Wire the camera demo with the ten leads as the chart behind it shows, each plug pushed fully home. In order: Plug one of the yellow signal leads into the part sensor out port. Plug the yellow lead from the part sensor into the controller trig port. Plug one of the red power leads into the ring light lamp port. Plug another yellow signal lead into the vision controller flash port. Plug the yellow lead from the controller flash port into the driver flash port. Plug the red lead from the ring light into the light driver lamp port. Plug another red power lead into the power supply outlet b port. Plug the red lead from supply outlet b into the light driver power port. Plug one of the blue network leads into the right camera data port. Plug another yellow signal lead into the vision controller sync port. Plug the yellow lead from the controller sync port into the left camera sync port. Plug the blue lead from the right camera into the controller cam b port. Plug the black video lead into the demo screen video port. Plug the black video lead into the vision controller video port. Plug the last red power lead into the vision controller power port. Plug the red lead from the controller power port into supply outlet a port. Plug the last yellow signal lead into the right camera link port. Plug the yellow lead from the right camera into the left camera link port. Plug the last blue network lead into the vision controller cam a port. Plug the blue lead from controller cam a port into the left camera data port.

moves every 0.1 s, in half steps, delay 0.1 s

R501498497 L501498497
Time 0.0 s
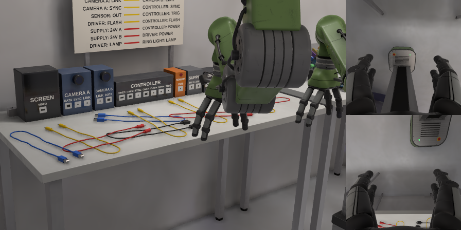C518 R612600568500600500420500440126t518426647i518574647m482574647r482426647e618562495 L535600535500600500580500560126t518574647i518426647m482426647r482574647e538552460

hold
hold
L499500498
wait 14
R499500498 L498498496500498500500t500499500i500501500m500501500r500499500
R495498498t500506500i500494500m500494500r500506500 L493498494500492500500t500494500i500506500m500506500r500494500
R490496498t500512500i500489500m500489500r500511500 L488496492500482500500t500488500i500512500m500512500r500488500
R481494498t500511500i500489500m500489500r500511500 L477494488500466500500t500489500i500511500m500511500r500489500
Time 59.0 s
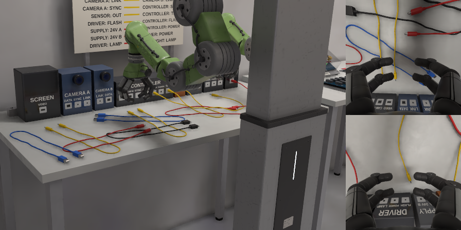C518 R560616753500600499418500443040t519472630i518528631m482528631r482472631e586568682 L468616657500600500419500441040t518528630i518473630m482473630r482527630e511578598

R494550492502458499500
R494544492500464500500
R497528493501476502500
R498512496503488501500
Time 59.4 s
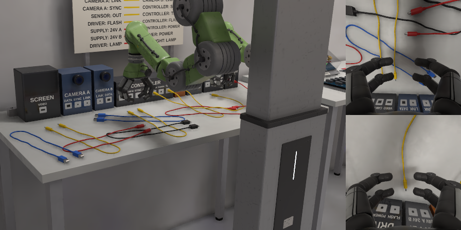C518 R559625752500600499435500424040t519472630i518528631m482528631r482472631e585575681 L468616657500600500419500441040t518528630i518473630m482473630r482527630e511578598

hold
hold
R501498497500500500500
R501500497t500503500i500497500m500497500r500503500
R501506497t500505500i500495500m500495500r500505500
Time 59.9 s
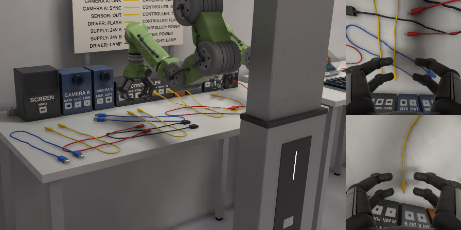C518 R559627752500600500439500421040t519472630i518528631m482528631r482472631e586576680 L468616657500600500419500441040t518528630i518473630m482473630r482527630e511578598

R502512499i500495500m500495500r500505500
R500520500i500495500m500495500r500505500
R499528498500498500500t500502500i500495500m500495500r500505500
R499528498i500495500m500495500r500505500
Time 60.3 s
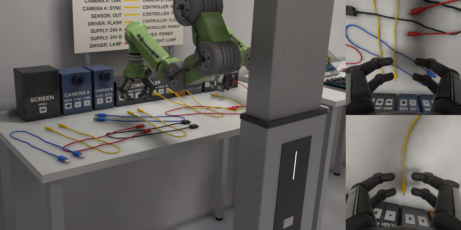C518 R559630752500600500439500421030t519477630i518523631m482523631r482477631e586577680 L468616657500600500419500441040t518528630i518473630m482473630r482527630e511578598

R501528497t500503500i500495500m500495500r500505500
R501524497t500503500i500495500m500495500r500505500
R501520497t500504500i500495500m500495500r500505500
R501512497t500504500i500495500m500495500r500505500
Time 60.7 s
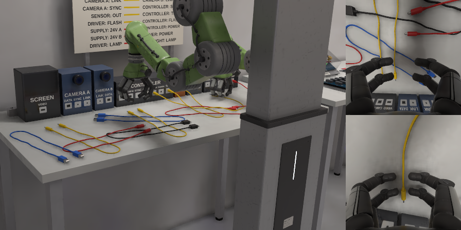C518 R559636752500600500440500420021t519480630i518517631m482517631r482483631e586580680 L468616658500600500419500441040t518528630i518473630m482473630r482527630e511578598

R501506497t500504500i500495500m500495500r500505500
Rt500504500i500495500m500495500r500505500
Rt500504500i500495500m500495500r500505500
Rt500504500i500495500m500495500r500505500
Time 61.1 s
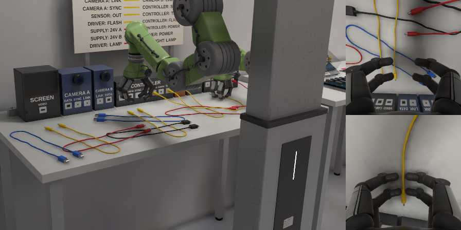C518 R559638752500600500440500420010t519485630i518511631m482511631r482489631e586581680 L468616657500600500419500441040t518528630i518473630m482473630r482527630e511578598

Rt500504500i500495500m500501500r500499500
Rt500505500i500495500m500501500r500499500
Rt500505500i500495500
Rt500505500i500494500
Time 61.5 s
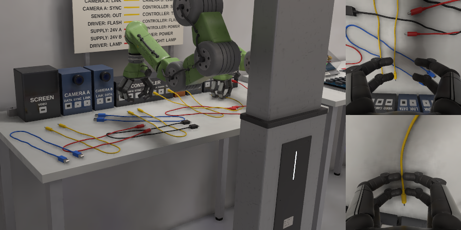C518 R559638752500600500440500420001t519490631i518506631m482510631r482489631e586581680 L468616657500600500419500441040t518528630i518473630m482473630r482527630e511578598

Rt500501499i500498499m500498499r500502499
Rt500505496i500492495m500492496r500508496
R502502499t500509493i500486490m500487492r500514492
R502496499t500511492i500483488m500484490r500516490
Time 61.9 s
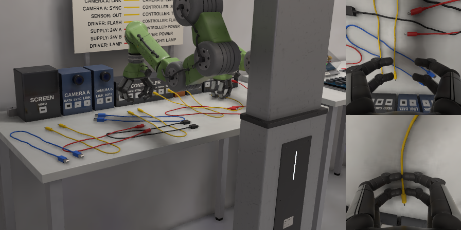C518 R559638752500600500440500420000t519491631i518506631m482509630r482490631e586581680 L468616657500600500419500441040t518528630i518473630m482473630r482527630e511578598

R501488497t500509494i500486491m500488493r500513492
R501470497t500506497i500491495m500493496r500508496
R499454498t500504498i500493497m500494498r500506497
R499456498m500494497
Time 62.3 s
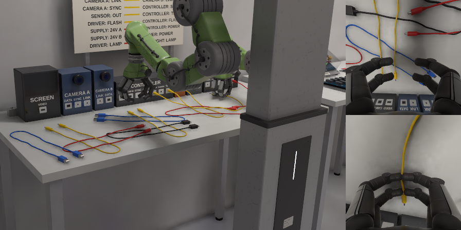C518 R559635752500600500440500420000t519492630i518504630m482508630r482491630e586580680 L468616658500600500419500441040t518528630i518473630m482473630r482527630e511578598

R499464498i500493496r500507496
R502480499
hold
hold
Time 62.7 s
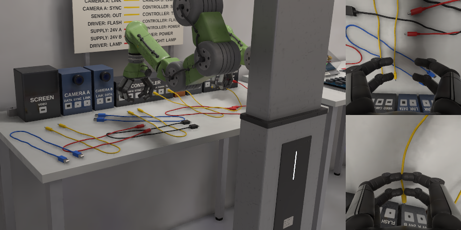C518 R559628752500600500440500420000t519492630i518504631m482508630r482491630e586576680 L468616657500600500419500441040t518528630i518473630m482473630r482527630e511578598

hold
R500494500500510500500
R500492504500522500500
R496490511500534500500
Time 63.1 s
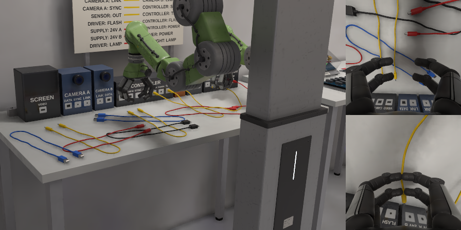C518 R559627752500600500438500422000t519492630i518504631m482508630r482491630e586576680 L468616658500600500419500441040t518528630i518473630m482473630r482527630e511578598

R494490516500540500500
R492498521501534502500t500505497i500492495m500493496r500508496
R488506523501522502500t500506496i500490494m500491495r500509495
R488510521503510501500t500505497i500492495m500493496r500508496
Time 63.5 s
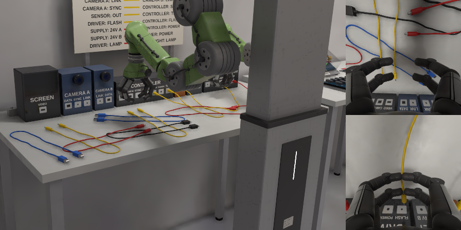C518 R558626756500600500420500441000t519492630i518504630m482508630r482491630e584573684 L468616657500600500419500441040t518528630i518473630m482473630r482527630e511578598

R488510517i500493496r500507496
R492506510t500506497i500491495m500492496r500509495
R495502504500500500500t500505497i500493496m500493497r500507496
R498500501
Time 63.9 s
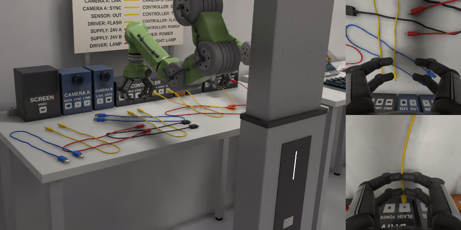C518 R555629760500600500417500444000t519492630i518504630m482508630r482491630e583573688 L468616658500600500419500441040t518528630i518473630m482473630r482527630e511578598

hold
hold
hold
R500498500
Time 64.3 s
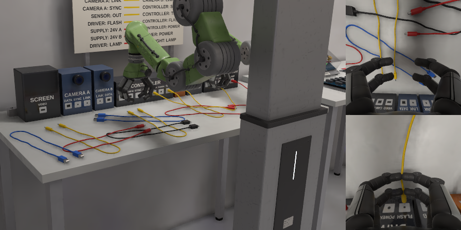C518 R555629761500600500417500444000t519492631i518504631m482508630r482491631e582573688 L468616657500600500419500441040t518528630i518473630m482473630r482527630e511578598

R498496501
R497496503503500501500
R495498504
R496498506
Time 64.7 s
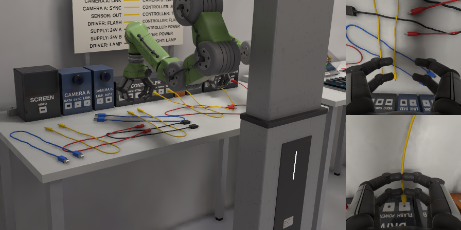C518 R554629761499600501417500444000t519492631i518504631m482508630r482491631e582573689 L468616658500600500419500441040t518528630i518473630m482473630r482527630e511578598

R494498507
R493500510
R492498510
R492496510t500506496i500491494m500492495r500509495
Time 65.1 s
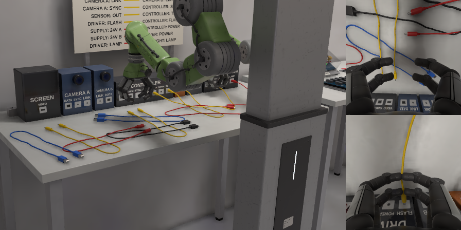C518 R553629763499600501417500444000t519492631i518504631m482508630r482491631e581572690 L468616657500600500419500441040t518528630i518473630m482473630r482527630e511578598

R492496510t500507496i500490493m500490494r500510494
R490494511t500508495i500488492m500489493r500512493
R489492514t500509494i500487491m500487492r500513492
R489492514t500510494i500485490m500486491r500515491
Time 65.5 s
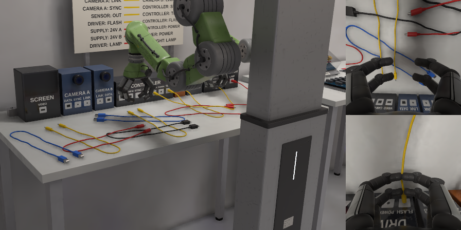C518 R552629764500600501417500444000t519492630i518504630m482508630r482491630e580571692 L468616657500600500419500441040t518528630i518473630m482473630r482527630e511578598

R492494510t500510493m500485490r500515490
R495494504
R498494501
R501496497
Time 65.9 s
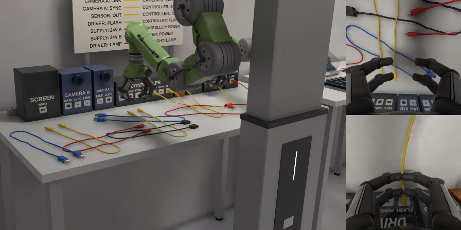C518 R552629765500600501417500444000t519492630i518504630m482508630r482492630e580571693 L468616657500600500419500441040t518528630i518473630m482473630r482527630e511578598

R502498495
R502498495
Rt500507496i500489493m500489494r500511494
Rt500505497i500492496m500493496r500507496
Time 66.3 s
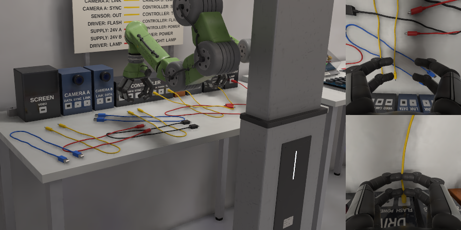C518 R552629765499600501417500444000t519492630i518504630m482508630r482492630e580571692 L468616658500600500419500441040t518528630i518473630m482473630r482527630e511578598

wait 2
Rt500499498i500499497m500499497r500501497
Rt500489500i500513500m500511500r500490500
Rt500482501i500523500m500519500r500482500
Rt500482502i500523500m500518501r500482501
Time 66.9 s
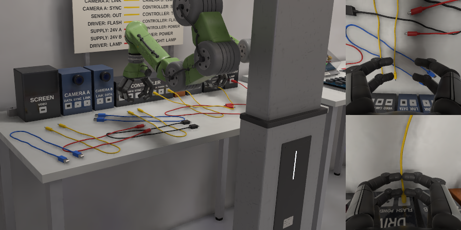C518 R552629765499600501417500444003t519488630i518507630m482510629r482489629e580571692 L468616658500600500419500441040t518528630i518473630m482473630r482527630e511578598

R501498497t500490501i500514500
Ri500505500r500495500
hold
Rt500501499
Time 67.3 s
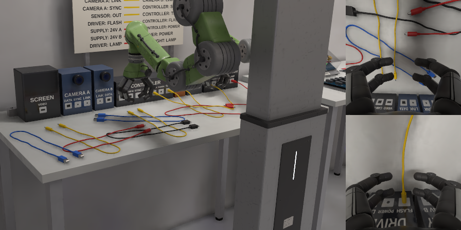C518 R552629765499600501417500444041t519471632i518528630m482528630r482472631e581571692 L468616657500600500419500441040t518528630i518473630m482473630r482527630e511578598

hold
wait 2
R501498497
R502498495
R504496494
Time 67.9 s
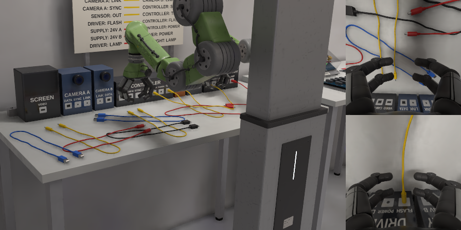C518 R552629764499600501417500444040t519472631i518528631m482528630r482472631e581571692 L468616657500600500419500441040t518528630i518473630m482473630r482527630e511578598

R506488493
R507482490
R507476481500498500500
R506472469497492499500
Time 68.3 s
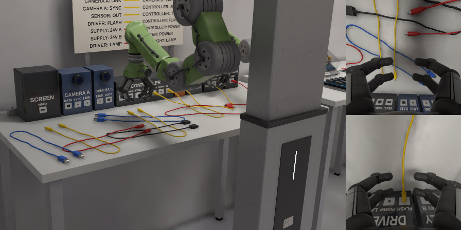C518 R553626763499600502417500444040t519472631i518528631m482528630r482472631e581571690 L468616658500600500419500441040t518528630i518473630m482473630r482527630e511578598

R495476450497480499500
R484482432499468498500
R476488419499458498500
R468492411497452499500
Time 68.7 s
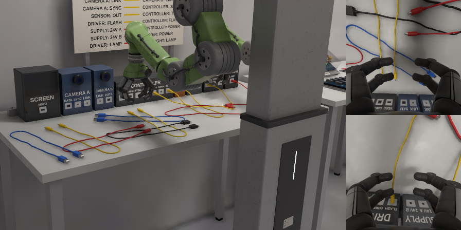C518 R551622751500600501428501430040t519472631i518528631m482528630r482472631e583572682 L468616658500600500419500441040t518528630i518473630m482473630r482527630e511578598

R465494408497448499500
R465496408498448501500
R464496411498448501500
R464494411497448499500
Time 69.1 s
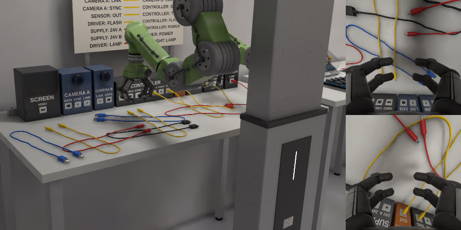C518 R544621732499600501459501409040t519472631i518528631m482528630r482472631e584574669 L468616657500600500419500441040t518528630i518473630m482473630r482527630e511577598

R463496409497448499500
R461496410497448499500
R459494411497448499500
R459496411498448501500
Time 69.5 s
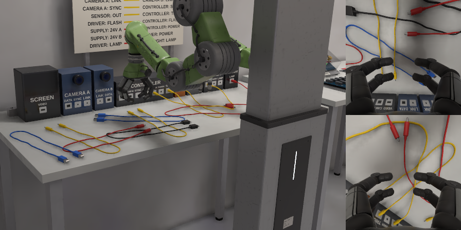C518 R536619713500600501497501400040t519472631i518528631m482528630r482472631e587575659 L468616657500600500419500441040t518528630i518473630m482473630r482527630e511578598

R462498412498450501500
R463500416497456499500
R467506427497466499500
R472512440498478501500
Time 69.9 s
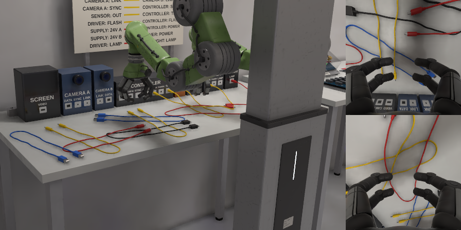C518 R527619694500600501531501405040t519472631i518528631m482528630r482472631e589576653 L468616657500600500419500441040t518528630i518473630m482473630r482527630e511578598

R483514459498490501500
R492512477
R498506490
hold
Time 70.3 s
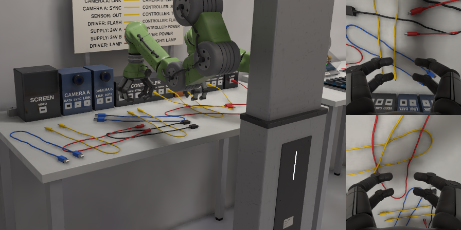C518 R524622687500600500538500407040t519472631i518528631m482528630r482472631e589577651 L468616657500600500419500441040t518528630i518473630m482473630r482527630e511578598

hold
hold
B500497500
B500489500
B499477500
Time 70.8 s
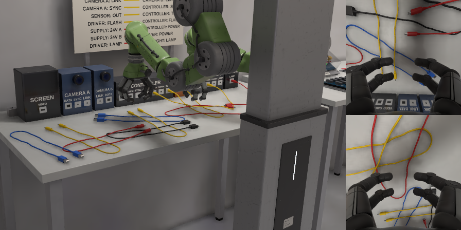C518 R524622687500600500538500407040t519472631i518528631m482528630r482472631e590577651 L468616657500600500419500441040t518528630i518473630m482473630r482527630e511578599

B499464500
B499454501
B499447501
B499442500
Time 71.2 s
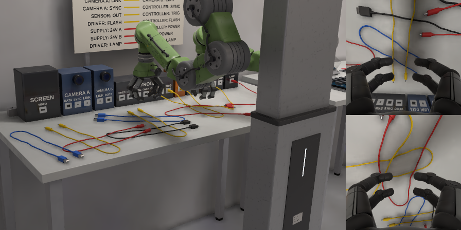C518 R535622695500600500538500408040t519472631i518528631m482528630r482472631e602577659 L479616665501600500419501441040t518528630i518473630m482473630r482527630e523577607

B499440500
B499441501
B499445501
B499451500
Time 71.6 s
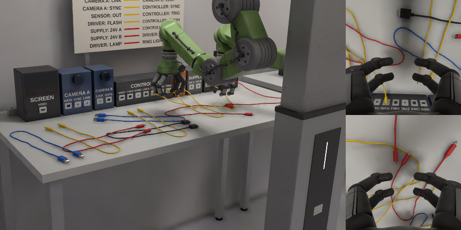C518 R557622710500600500538500408040t519472631i518528631m482528630r482472631e622577674 L501616681500600500420500441040t518528630i518473630m482473630r482527630e544578622

B499460500
B499470500
B499482500
hold
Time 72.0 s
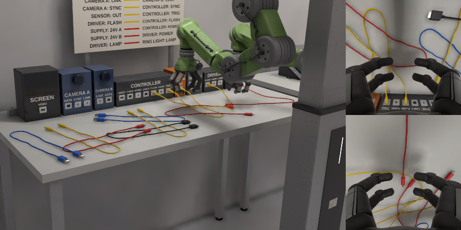C518 R572622721499600500538500408040t519472631i518528631m482528630r482472631e637577685 L516616692500600500420500441040t518528630i518473630m482473630r482527630e559578632

hold
hold
hold
hold
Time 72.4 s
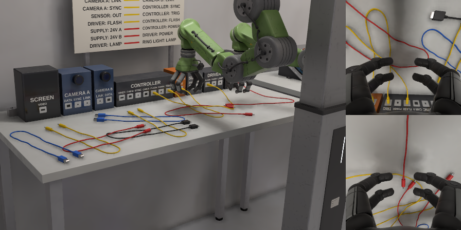C518 R572622721500600500538500408040t519472631i518528631m482528630r482472631e638577686 L516616691501600500420500440040t518528630i518473630m482473630r482527630e560578633

hold
hold
hold
hold
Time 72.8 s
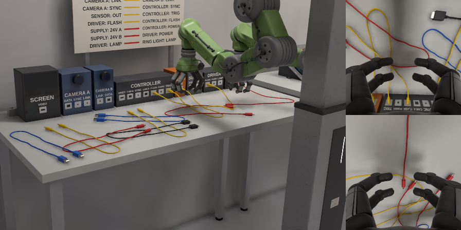C518 R573622722500600500538500408040t519472631i518528631m482528630r482472631e639577686 L517616692500600500420500441040t518528630i518473630m482473630r482527630e560578633

R502508499t500501500i500499500m500499500r500501500
R506516499500502500500t500507500i500493500m500494500r500507500
R512526501500504500500t500511500i500488500m500488500r500512500
R514534502500506500500t500500499i500499500m500499500r500501500
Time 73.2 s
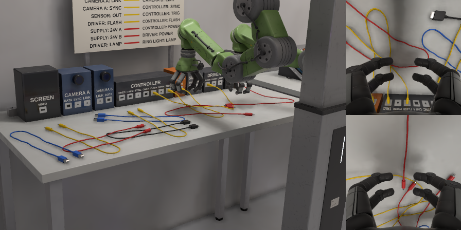C518 R573624721500600500538500407036t519475631i518526631m482527630r482473631e639578685 L517616692500600500420500441040t518528630i518473630m482473630r482527630e560578633

R514538502t500501498i500495497m500495497r500505497
R513538500500504500500t500499500i500496500m500496500r500504500
R511534499500504500500t500502501i500496501m500496501r500504501
R506528499t500504501i500497502m500497502r500503502
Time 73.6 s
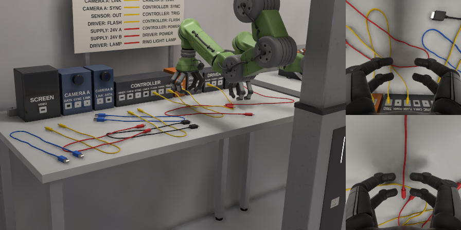C518 R576632722500600499534499406024t519479630i518519629m482519629r482481629e641582684 L517616692500600500420500441040t518528630i518473630m482473630r482527630e560578633

R502524499t500505500r500502500
R499518498t500502499i500496498m500496498r500504498
R489510494t500505497i500490495m500490495r500510495
R481504491t500500499i500499499m500498499r500501499
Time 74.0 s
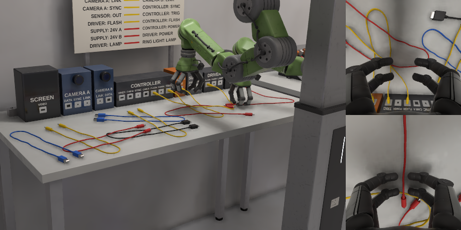C518 R576637722500600500533499406016t519483630i518516631m482516630r482484630e642584684 L517616692500600500420500441040t518528630i518473630m482473630r482527630e560578633

R481500491t500500501i500503502m500503502r500497502
R486498493
hold
R499500498r500497502
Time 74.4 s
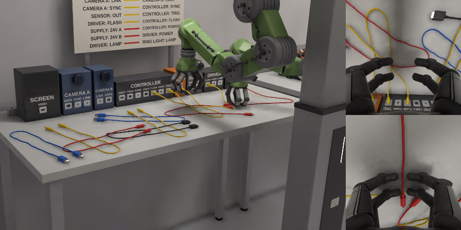C518 R572638721500600500533500406015t519484630i518515630m482515630r482486629e640584685 L517616692500600500420500441040t518528630i518473630m482473630r482527630e560578633

Ri500501500
Rr500497502
hold
Rr500496502
